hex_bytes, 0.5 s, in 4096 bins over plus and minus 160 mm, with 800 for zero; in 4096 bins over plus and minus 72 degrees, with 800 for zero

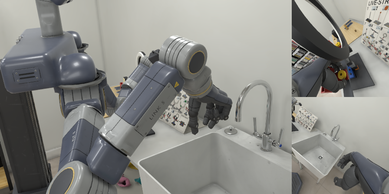R 112 334 655, -11 98 13, 76 0 65, 35, tips 15 22 124, 23 71 126, 7 72 126, -10 41 66, -21 39 60. L -77 589 1555, -3 100 -3, 54 -1 -84, 31, tips 15 -24 124, 24 -69 126, 6 -70 125, -9 -40 66, -21 -39 60. Base. Camera 828, -3 36 93, 100 8 0

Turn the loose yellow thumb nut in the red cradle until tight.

8078027FF800800800A308008008008008008008008008008008008008008008007FD8048007F2805703E9380B7A97E87F683C7EA80082D7EA7FF8017DE7FD7FF7E6800800800
